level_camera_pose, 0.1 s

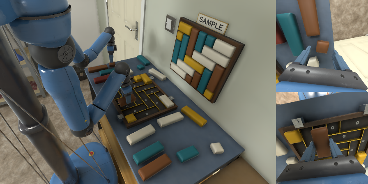R -42 652 677, 8 99 12, -47 -7 88, 48. L -194 671 1168, 0 100 0, -10 0 100, 71. Base. Camera 741, 3 66 75, 100 -4 0
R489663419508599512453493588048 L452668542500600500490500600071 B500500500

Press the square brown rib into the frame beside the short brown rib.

R489663419508599512453493588038
